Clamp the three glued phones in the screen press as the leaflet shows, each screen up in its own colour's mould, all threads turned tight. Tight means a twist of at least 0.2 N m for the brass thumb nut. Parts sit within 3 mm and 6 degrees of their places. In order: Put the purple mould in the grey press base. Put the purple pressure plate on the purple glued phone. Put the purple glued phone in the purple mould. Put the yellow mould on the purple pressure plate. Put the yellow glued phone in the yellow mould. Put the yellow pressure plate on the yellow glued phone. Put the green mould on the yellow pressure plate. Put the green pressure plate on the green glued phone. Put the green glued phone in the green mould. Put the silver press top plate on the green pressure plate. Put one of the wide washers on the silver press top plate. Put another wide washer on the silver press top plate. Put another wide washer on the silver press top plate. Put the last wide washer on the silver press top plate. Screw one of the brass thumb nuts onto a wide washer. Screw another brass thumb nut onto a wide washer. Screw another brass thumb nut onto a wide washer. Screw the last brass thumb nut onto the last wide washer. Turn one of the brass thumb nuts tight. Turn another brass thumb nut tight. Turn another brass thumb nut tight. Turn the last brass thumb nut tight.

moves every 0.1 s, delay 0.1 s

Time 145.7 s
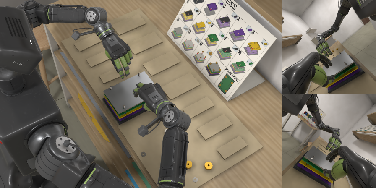C555 R500773437479587545455451574030t515525625i524569626m506570626r490540566l478539559e510753326 L480773467527590465454544577030t515475625i524430626m506430626r490460566l479461560e389757528

R499492500e500493501 L500492499e500491501
R499484500e500486501 L499484500e500485500
R499478499e500480501 L499478500e500480500
R499473499e501477501 L499473499e501477501
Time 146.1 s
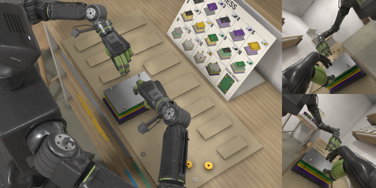C555 R500768437479587545455451574030t515525625i524569626m506570626r490540566l478539559e510750326 L480768467527590465454544577030t515475625i524430626m506430626r490460566l479461560e389753528

R499474500e501478501 L499474499e501478501
R499478500e501480501 L499479500e500480500
R499480499e500480501 L499480500e500481500
R499480499e500481500 L499480500e500481500
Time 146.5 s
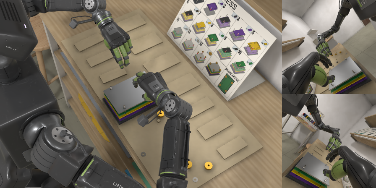C555 R500757437479587545455451574030t515525625i524569626m506570626r490540566l478539559e511740326 L480758467527590465454544577030t515475625i524430626m506430626r490460566l479461560e390743528

R499481500e500482501 L499481499e500482500
R499481500e500482501 L499481499e500482500
R499480499e500481501 L499480499e500481500
R499481499e500481500 L499481500e500481500
